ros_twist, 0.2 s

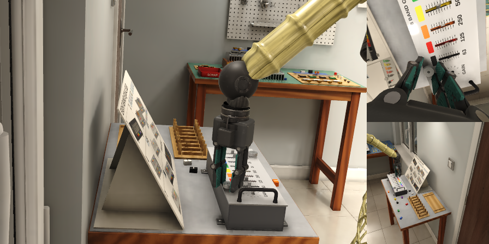R 763 -393 79, 0 0 -100, -3 100 0, 32. Camera 1751 53 517, -83 -48 -28, -52 85 7

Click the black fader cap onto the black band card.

twist: {linear: {x: -0.012, y: -0.013, z: 0.108}, angular: {x: 0.00, y: 0.00, z: 0.17}}
gripper: {position: 0.038}
